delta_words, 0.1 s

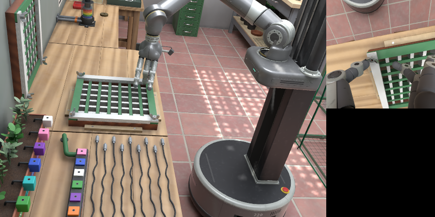R 27 746 1418, -1 100 -5, -13 -5 -99, 62, tips 0 -42 169, 30 122 159, 0 43 173, -30 124 157. Base. Camera 1600, 7 54 84, 99 -13 0

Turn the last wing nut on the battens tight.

R right 28 down 1 near 11 ccw 4 open 4t500497501i500503497m500500500r500500500 B500500500
